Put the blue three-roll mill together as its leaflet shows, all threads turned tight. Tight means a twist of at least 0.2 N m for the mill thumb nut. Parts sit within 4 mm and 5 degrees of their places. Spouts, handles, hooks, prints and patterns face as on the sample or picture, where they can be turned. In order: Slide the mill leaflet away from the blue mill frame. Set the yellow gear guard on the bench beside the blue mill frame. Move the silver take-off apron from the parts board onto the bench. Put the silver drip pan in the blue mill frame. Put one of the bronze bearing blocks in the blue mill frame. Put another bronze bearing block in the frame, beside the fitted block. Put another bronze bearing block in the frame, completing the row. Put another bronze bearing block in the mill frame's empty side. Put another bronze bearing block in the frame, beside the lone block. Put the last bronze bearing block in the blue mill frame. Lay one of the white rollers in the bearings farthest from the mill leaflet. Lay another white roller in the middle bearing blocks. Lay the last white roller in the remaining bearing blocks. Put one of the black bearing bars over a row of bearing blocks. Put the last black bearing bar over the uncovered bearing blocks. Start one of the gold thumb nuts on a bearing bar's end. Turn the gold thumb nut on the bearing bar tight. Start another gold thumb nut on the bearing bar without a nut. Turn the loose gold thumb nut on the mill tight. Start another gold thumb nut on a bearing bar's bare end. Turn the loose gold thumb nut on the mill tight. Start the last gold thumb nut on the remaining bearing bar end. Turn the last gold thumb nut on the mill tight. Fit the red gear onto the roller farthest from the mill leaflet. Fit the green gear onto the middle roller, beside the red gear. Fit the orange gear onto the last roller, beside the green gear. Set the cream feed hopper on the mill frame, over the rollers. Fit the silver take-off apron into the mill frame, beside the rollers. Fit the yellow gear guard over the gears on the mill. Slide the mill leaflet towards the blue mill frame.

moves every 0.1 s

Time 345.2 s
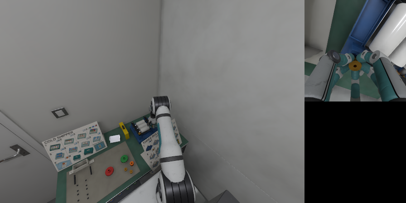C537 R503722433500600500496500600019t500483646i516495646m511514646r490515646l482494646e514589359

R501498499500552500500
R502498499500552500500
R502498499500551501500
R502498499500551501500
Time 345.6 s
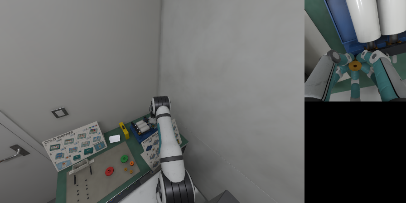C537 R503722433499600500568500573019t500483646i517495646m511514646r490515646l482494646e514589359

R501498498500552500500i483503490m488488490
R501498498500552500500
R501498498500552500500
R501498498500552500500
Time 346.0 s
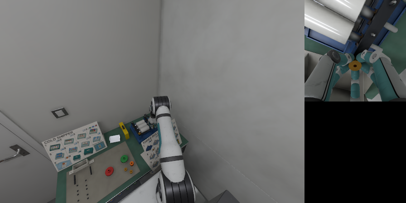C537 R503722433499600500599501512019t500483646i517495646m511514646r490515646l482494646e514589359

R501498498500552500500
R501498498500552500500
R501498498499551500500
R501498498499551500500
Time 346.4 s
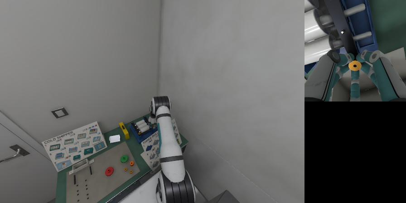C537 R503722433499600500572500430019t500483646i516495646m511513646r490514646l482494646e514589359

R501498498500552500500t500512493i484503491m488489491r508487492l517503491
R501498498500538499500t500506497i492502496m494495496r504494496l508502496
R500498498500516499500t500501500i500500501m501500500r501500500l500501500
R500498499500504500500t500499500i501500500r500501500l500501500
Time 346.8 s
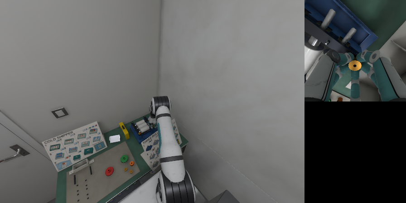C537 R503722433500600500534500406021t500481647i518494647m512514646r489515646l481494647e514589359

Rm501500500l500500499
Rt500499499i500500499m500501499r500500499l500500499
Rt500499499i501499499r499501499l499499499
Rt500494500i505498500m503505500r497504500l495498500
Rt500494500i507498500m503506501r496506500l494498500
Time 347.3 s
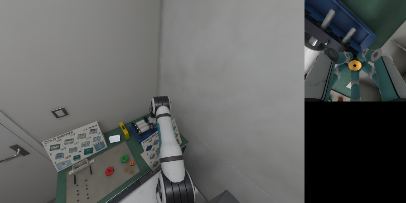C537 R503722433500600500534500406028t500477647i521493646m513517646r487518646l478493646e514589359

Ri505498500m503505501r497504501l496499500
Ri503499500
hold
hold
R501498498500486500500
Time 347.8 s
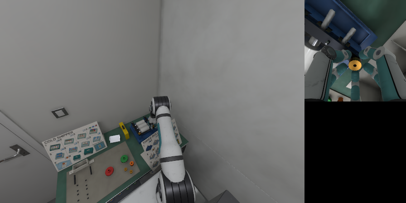C537 R503722433500600500534500406036t500474646i525492646m515521646r485521647l475492646e514589359

R501498498500465500500
R500499499500453500500
R500499499500449500500
R500499499501448500500
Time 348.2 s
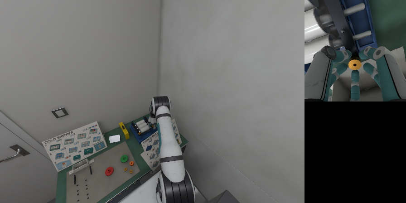C537 R503722433500600500584500446036t500474646i525492646m515521646r485521647l475492646e514589359

R500499499501448500500
R500499499500448500500
R500499499500449500500
R501499499500449500500
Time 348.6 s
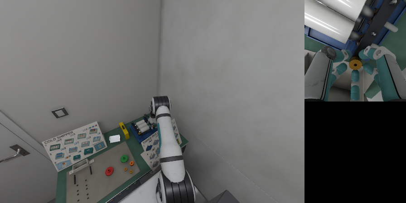C537 R503722433500600500598500522036t500474646i525492646m515521646r485521647l475492646e514589359

R501499499500448500500
R500499500500448500500
R500499499500448500500
R500499499500448500500
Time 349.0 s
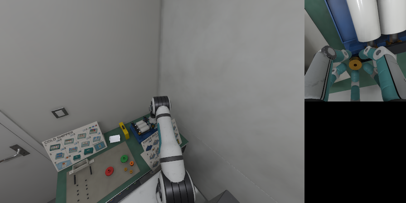C537 R503722433500600500561500580036t500474646i525492646m515521646r485521647l475492646e514589359

R501499499500449500500
R501499499500449500500
R500499499500448500500
R500499499500448500500
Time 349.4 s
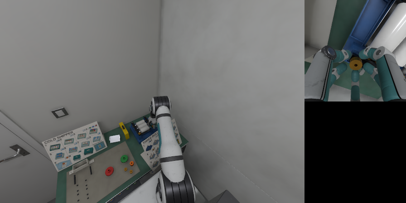C537 R503722433500600500476500597036t500474646i525492646m515521646r485521647l475492646e514589359

R500499499500449500500
R500499499500449500500
R500499499500448500500
R500499499501448500500
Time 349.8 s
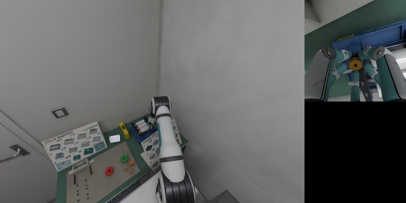C537 R503722433500600500414500551036t500474646i525492646m515521646r485521647l475492646e514589359

R501499498501448500500
R501498498500448500500
R500498499500449500500
R500499500500449500500
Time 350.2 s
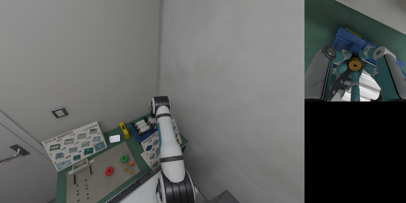C537 R503722433500600500403500474036t500474646i525492646m515521646r485521647l475492646e514589359

R500500499500448500500
R500499499501448500500
R500499499501448500500
R501499499500448500500
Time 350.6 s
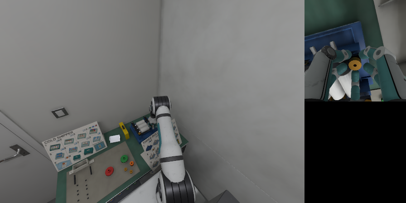C537 R503722433500600500452500413036t500474646i525492646m515521646r485521647l475492646e514589359

R501500499500455500500
R500500499500475500500
hold
hold
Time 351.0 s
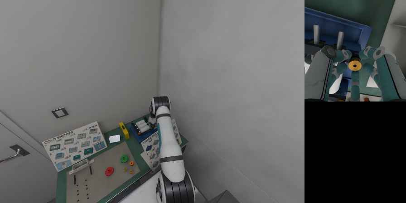C537 R503722433500600500492500400036t500474646i525492646m515521646r485521647l475492646e514589359

Rt500502500i499501500m499498500r501498500l502500500
Rt500506500i495502500m497496500r503495500l505501500
Rt500509500i492503500m495493500r505493500l508502500
Rt500505500i491503500m497496500r503496500
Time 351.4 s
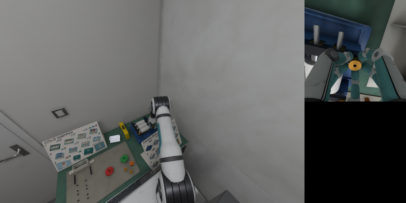C537 R503722433500600500491500400025t500480647i520494647m512516647r488517647l480493647e514589359

Rt500505500i495501500m497496500r503496500
Rt500502499i499500499m499499499r501498499l501501499
Rt500507497i493502496m495493496r506492495l507503496
Rt500511494i487504492m491488492r510487491l514505492
Rt500514492i483506490m489486490r511484489l517506490
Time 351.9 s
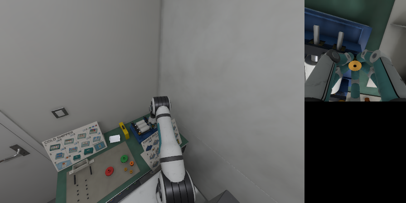C537 R503722433500600500491500400020t500482646i516495646m510514646r490515646l483494646e514589359

hold
Ri485505491m491487491l516505491
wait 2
R500498499500521500500
R500498499500543500500
R500498499500551500500
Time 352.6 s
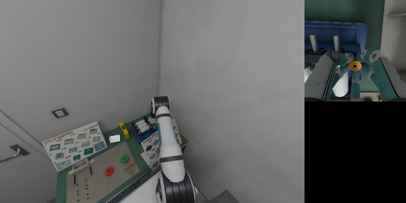C537 R503722433500600500460500408019t500482646i516494646m510514646r490515646l483495646e514589359

R500498499500552500500
R501498499500552500500i486506491r509483489l516504491
R501498499500552500500
R500498499500552500500
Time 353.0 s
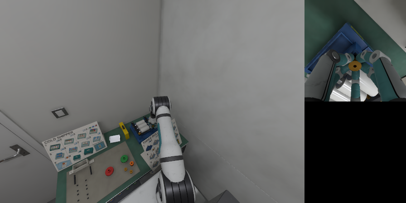C537 R503723433499600500406499465019t500482646i516495645m510514646r490515646l483495646e514589359

R500498499500551500500
R501498499500551500500
R501498499500552500500
R501498499500552500500
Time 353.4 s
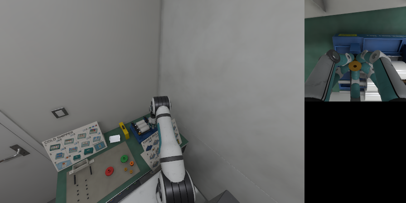C537 R503723433500600500409499542019t500482646i516495645m510514646r490515646l483495646e514589359

R501498499500552500500i486506492r508483489l516503491
R501498499500552500500
R501498499500552500500
R501498499500552500500
